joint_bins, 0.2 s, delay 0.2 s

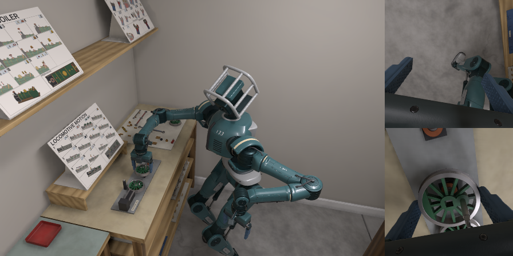R joints 82 26 -81 85 -98 95 2, 511 -104 57, 0 0 -100, -83 56 0, 90. L joints 90 122 -100 141 -98 84 -135, 189 420 33, 0 0 -100, 42 -91 0, 110. Torso joints 356. Base. Camera 695 1104 1107, -31 -78 -54, -93 36 2

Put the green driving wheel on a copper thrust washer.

128 128 128 128 128 128 128 176 128 128 128 128 128 128 128 255 128 128 128 128
